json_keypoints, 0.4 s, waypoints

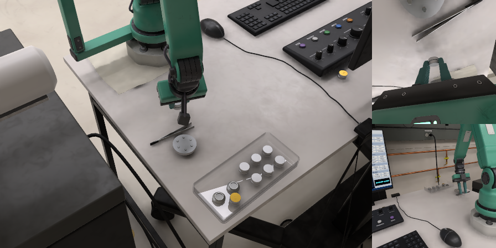R 267 -99 46, -40 15 -91, -35 -94 0, 24. Camera 834 -490 781, -52 38 -77, 59 81 1
{"arm": {"points": [314.4, -117.0, 154.8, 274.4, -78.9, 46.1, 259.1, -119.7, 46.1]}}

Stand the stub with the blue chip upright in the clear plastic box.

{"arm": {"points": [316.2, -42.6, 171.4, 318.2, -25.2, 51.3, 313.5, -60.3, 51.4]}}
